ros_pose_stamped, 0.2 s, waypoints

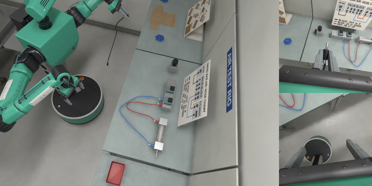R 461 -277 1206, 14 1 -99, 1 -100 -1, 110. L 480 283 1385, 70 18 -69, 25 -97 -1, 14. Base. Camera 951 -561 2177, -16 44 -89, 88 46 7
right_pose: {position: {x: 0.4607, y: -0.2771, z: 1.2058}, orientation: {x: -0.998, y: -0.004, z: -0.069, w: 0.004}}
right_gripper: {position: 0.1100}
left_pose: {position: {x: 0.4797, y: 0.2829, z: 1.3847}, orientation: {x: -0.913, y: -0.113, z: -0.388, w: 0.053}}
left_gripper: {position: 0.0136}
base: {forward: 0.0000, left: 0.0000, turn_left: 0.000}

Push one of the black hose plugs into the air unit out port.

right_pose: {position: {x: 0.4642, y: -0.2772, z: 1.2041}, orientation: {x: -0.997, y: -0.005, z: -0.071, w: 0.002}}
left_pose: {position: {x: 0.4833, y: 0.2828, z: 1.3837}, orientation: {x: -0.913, y: -0.113, z: -0.387, w: 0.053}}
left_gripper: {position: 0.0000}
base: {forward: 0.0428, left: -0.0001, turn_left: 0.002}
